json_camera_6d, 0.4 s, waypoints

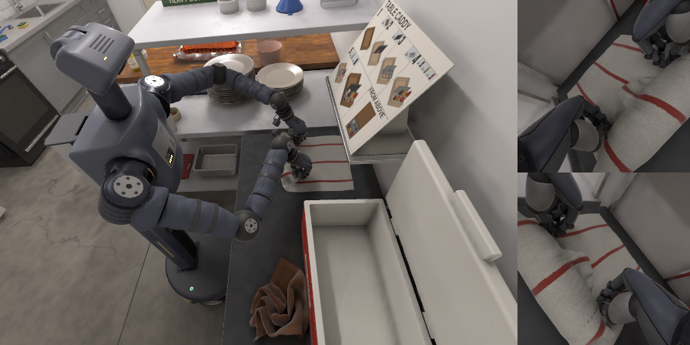R 168 -1 1027, -3 65 76, 95 -22 23, 0, tips 15 43 123, 20 54 126, 4 51 125, -12 47 121, -27 49 110. L 172 -148 1140, -3 59 81, -96 -24 14, 0, tips 15 -47 121, 21 -60 125, 4 -58 125, -13 -53 121, -27 -55 109. Base. Camera 848, -9 -62 -78
{"right": {"position": [0.168, -0.001, 1.027], "rotation": [-0.316, -0.725, 0.612, 0.948, -0.218, 0.231], "gripper": 0.000, "thumb": [0.015, 0.043, 0.123], "index": [0.020, 0.054, 0.126], "middle": [0.004, 0.051, 0.125], "ring": [-0.012, 0.047, 0.121], "little": [-0.027, 0.049, 0.110]}, "left": {"position": [0.172, -0.148, 1.140], "rotation": [-0.277, 0.771, -0.574, -0.960, -0.242, 0.139], "gripper": 0.000, "thumb": [0.015, -0.047, 0.121], "index": [0.021, -0.060, 0.125], "middle": [0.004, -0.058, 0.125], "ring": [-0.013, -0.053, 0.121], "little": [-0.027, -0.055, 0.109]}, "base": [0.000, 0.000, 0.000]}

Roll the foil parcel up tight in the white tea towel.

{"right": {"position": [0.123, -0.002, 1.034], "rotation": [-0.317, -0.725, 0.611, 0.948, -0.225, 0.224], "gripper": 0.000, "thumb": [0.017, 0.059, 0.116], "index": [0.020, 0.041, 0.121], "middle": [0.005, 0.046, 0.123], "ring": [-0.012, 0.047, 0.121], "little": [-0.027, 0.049, 0.110]}, "left": {"position": [0.128, -0.142, 1.147], "rotation": [-0.278, 0.768, -0.577, -0.960, -0.247, 0.133], "gripper": 0.000, "thumb": [0.017, -0.057, 0.116], "index": [0.020, -0.047, 0.121], "middle": [0.004, -0.054, 0.123], "ring": [-0.013, -0.053, 0.121], "little": [-0.027, -0.056, 0.109]}, "base": [0.000, 0.000, 0.000]}
